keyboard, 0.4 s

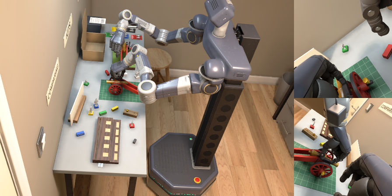R -41 1158 1580, -6 97 -24, -22 -24 -94, 11, tips 15 28 124, 15 66 125, 6 43 74, -10 40 66, -21 39 59. L -35 1228 1447, 1 100 1, 100 -1 5, 13, tips 16 -27 124, 15 -65 125, 6 -44 63, -10 -43 56, -22 -41 51. Base. Camera 2138, 8 69 72, 99 -12 0

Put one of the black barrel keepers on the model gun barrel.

R> x1 L> r9 s1 z8 thumb 0 6 0 index 0 -5 0 middle 0 1 6 ring 0 3 3 little 1 3 3
